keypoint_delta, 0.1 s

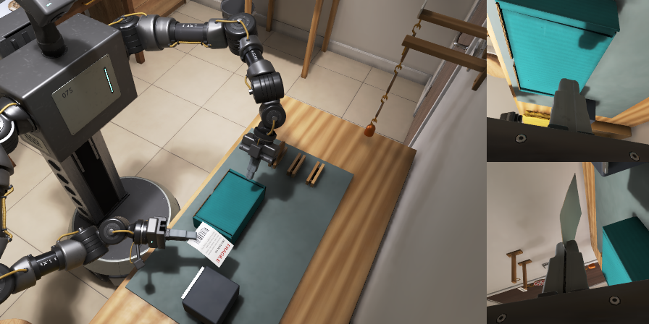R -109 943 453, 99 11 -2, -11 99 7, 0. L 53 940 663, -27 85 -45, 86 0 -51, 0. Base. Camera 1090, 3 80 60, 100 -3 0

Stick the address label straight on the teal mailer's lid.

R515496547499515500498506501 L501500500503501498496501503 B500500500
